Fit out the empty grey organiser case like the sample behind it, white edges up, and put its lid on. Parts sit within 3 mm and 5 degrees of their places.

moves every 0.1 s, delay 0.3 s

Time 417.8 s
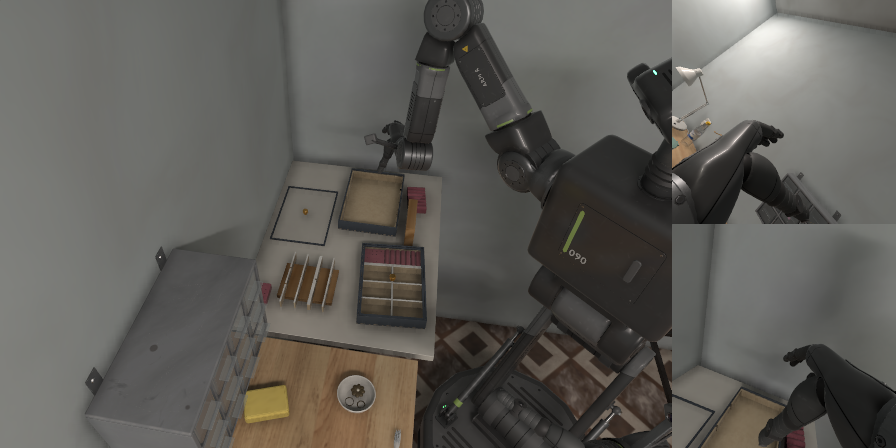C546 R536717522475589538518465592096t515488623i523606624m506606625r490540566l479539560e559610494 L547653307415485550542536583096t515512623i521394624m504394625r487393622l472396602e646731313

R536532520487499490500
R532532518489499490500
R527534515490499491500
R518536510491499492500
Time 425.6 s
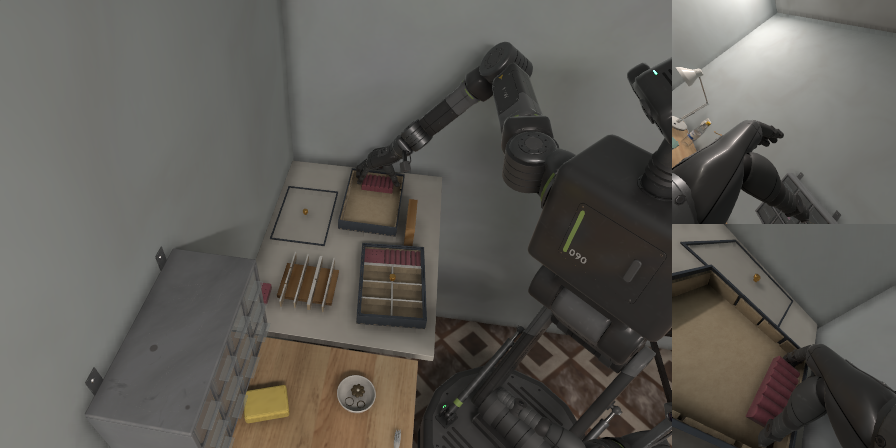C546 R532767549504599512402502520096t515486622i524605625m506605626r490543556l478542551e602658528 L547653307415485550542536583096t515512623i521394624m504394625r487393622l472396602e646731313

R498493499497500488500i500504499
R499493498497500488500i500504499r500499502l500499501
R500495498497501490500t500501501i500502499r500497503l500499504e442480480
R504496498497501492500t500502501r500498506l500499503e458488483
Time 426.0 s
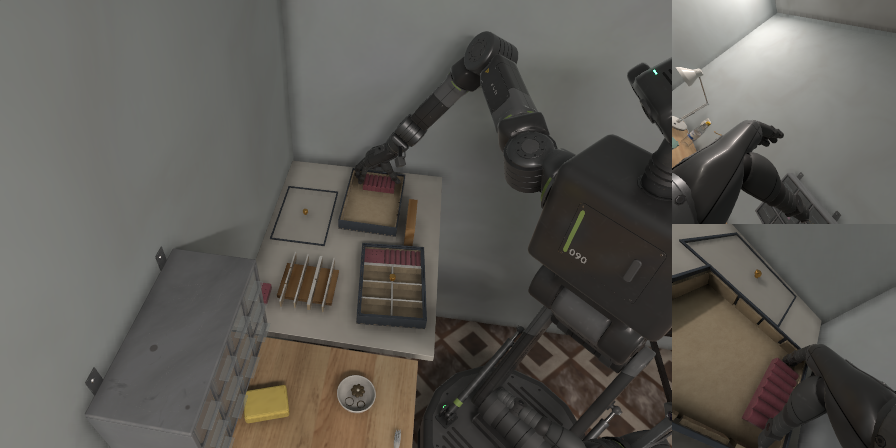C546 R532765549517598508403515521096t515485622i523604625m506606626r490543556l478542551e585647525 L547653307415485550542536583096t515512623i521394624m504394625r487393622l472396602e646731313

R509497498498501494500m500501500r500499504l501499505e475493488
R512497498499500496500r500500503l501499504e487495493
R512497498499500497500r500500502l501499504e493496496
R508497499r500500502l500500502
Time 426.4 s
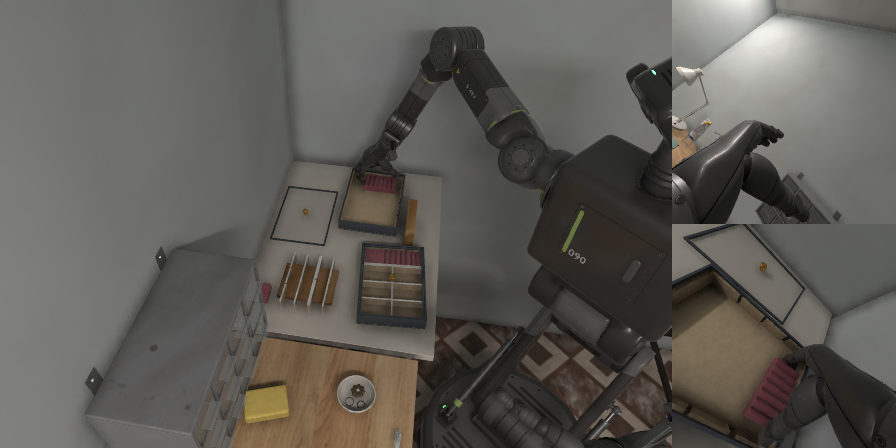C546 R534763548529596504406528521096t515487623i523602625m506606626r490540561l478540555e567641519 L547653307415485550542536583096t515512623i521394624m504394625r487393622l472396602e646731313

Rr500500502l500500501
Ri501505499
Ri501505498r500500501
Ri500503499r500500501
